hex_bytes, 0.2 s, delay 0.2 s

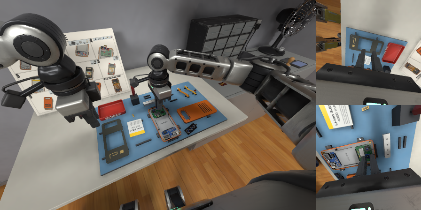R 3 364 331, 0 100 0, -41 0 91, 11. L -183 271 191, 0 100 0, -40 0 92, 19. Base. Head -15 47. Camera 410, 0 74 68, 100 0 0

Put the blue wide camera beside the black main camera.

7FD80887B800800800EBF800800800800800800D46800800800800800
